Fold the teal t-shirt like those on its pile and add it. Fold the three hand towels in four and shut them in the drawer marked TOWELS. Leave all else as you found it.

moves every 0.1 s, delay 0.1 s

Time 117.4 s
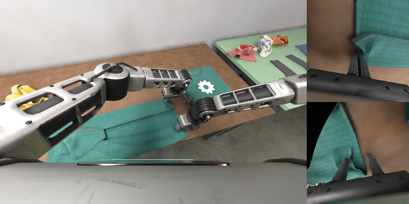C558 R540633298485599500596515525048e610540292 L524634340481598510404484475004e475553305 E500558

hold
R500502500499500500495
R499502499
R497502499499500501496
R496502499500500502500
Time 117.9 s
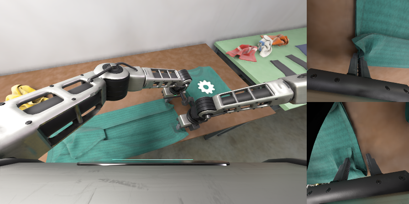C558 R540634298485599499596514525043e609541292 L524634340481598510404484475004e475553305 E500558

R496501499500500503494
R495502499
R496501499499500502494
R495502499499500503500
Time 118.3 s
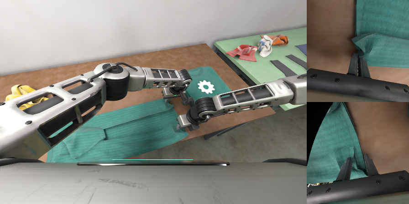C558 R539634298483599499596516525033e609541292 L524634340481598510404484475004e475553305 E500558

R496502500499500503495
R497502500
R496501499500500502494
R495501499
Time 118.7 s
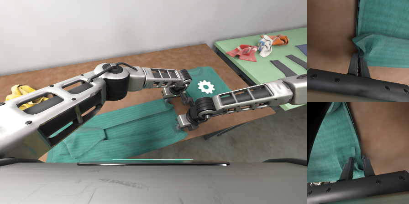C558 R538634298481598498595519525023e609541292 L524634340481598510404484475004e475553305 E500558

R497501499499500502495
R498501500499500502500
R498501500500500502494
R497502500500500502494
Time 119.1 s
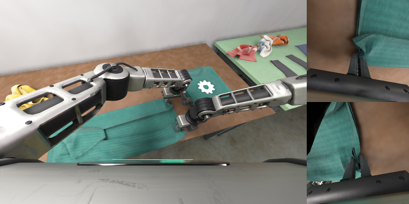C558 R537634297478598497594522525013e609542292 L524634340481598510404484475004e475553305 E500558

R497502499
hold
hold
hold
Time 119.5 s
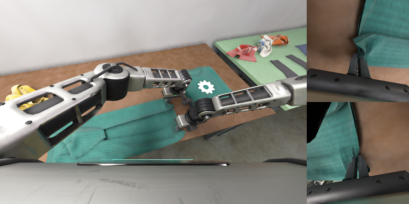C558 R535634297476597497594524525006e609542292 L524634340481598510404484475004e475553305 E500558

R501491501499500498500 L499493501499499498500
R501480501499499496500 L498481501497499496500
R499467503499499495500 L498467502496499495500
R499458503499499493500 L498458502495499494500
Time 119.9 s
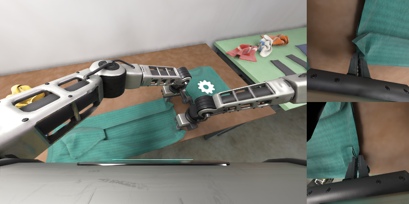C558 R536630297479598496594521525006e609540292 L524630340484598508404486475004e471551307 E500558

R499454503499500493500 L499454503496499495500
R499454503499500495500 L499454504497500496500
R499455503499500496500 L499455503498500497500
R499455503499499495500e497471503 L499455503498500497500
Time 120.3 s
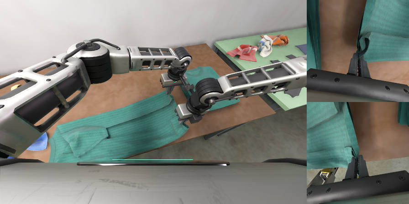C558 R535611298487599495596514525006e609529294 L524612341491600502404492474004e464542312 E500558

R499455503499499495500e494469503 L499454503498500497500
R499454503499500496500 L499454503498500497500
R500454502499500496500 L500454502
R500455501499500497500 L500455501499500498500
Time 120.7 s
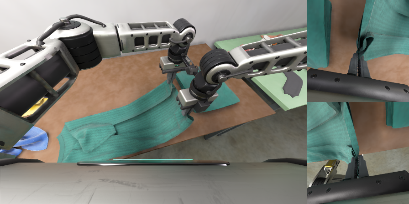C558 R535592299494600494596508525006e607517295 L523592342496600500403496474004e459532314 E500558

R500455502500500498500 L500455501
R500455502500500498500e499476493 L500455502500500499500
R500454501500500498500e497476493 L501454502500500499500
R500454501500500498500e499477492 L501454501
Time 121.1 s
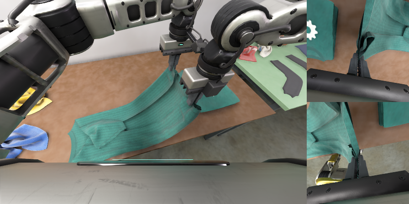C558 R535572300497600494597504526006e607507292 L523573343498600499403498475004e459522314 E500558

R501455502e498480492 L501454501500499499500
R501455502500500499500e497482493 L501455501
R501459501500500498500e496483494 L501459501501500499500
R501465500e496485494 L501465501e505476493
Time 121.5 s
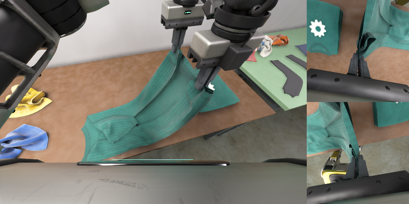C558 R535552301499600494597502526006e606498289 L523553344499600499404499474004e461512313 E500558

R501473500 L501473501e506479493
R501480500501500499500 L501480500500500499500
R500489501 L500489500
hold
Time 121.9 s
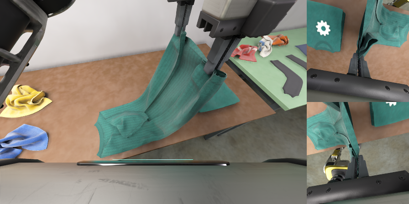C558 R536540301501600494597501526006e605493287 L524540344500600500403500474004e463504310 E500558

hold
hold
hold
hold
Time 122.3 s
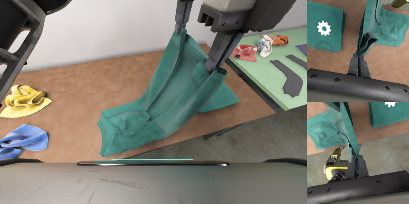C558 R535539301501600495597500526006e604492287 L524539344501600499403500474004e463504310 E500558

hold
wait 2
R494509498499500500500 L495509498
R488519496 L488519496
R479529494 L479529494499500500500
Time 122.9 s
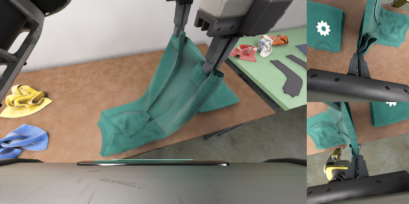C558 R534542300501600494597500526006e604493288 L522542343500600500403500474004e461504311 E500558

R473534492 L473533492498500500500
R470536490499500499500e472502522 L470535491498500499500
R469534490e467501521 L469534491498500499500
R468532490499500499500e462502521 L467532490497500498500
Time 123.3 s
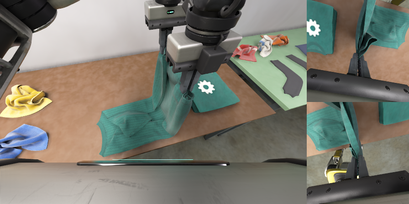C558 R523556297502600493597500526006e595494296 L511556340501600498403501474004e447512314 E500558

R467530490500500498500 L466529489497500497500
R468526490500500497500 L468525490498500497500
R471521491 L471522491498500497500
R478515493500500499500 L477516493
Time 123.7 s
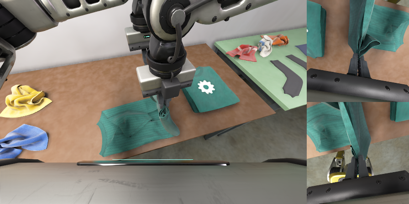C558 R509568293506600492597496526006e578496305 L497568336505600494403503474004e430520313 E500558

R484511495500500499500 L483511495499500498500
R491506497 L491505497
L497502499
hold
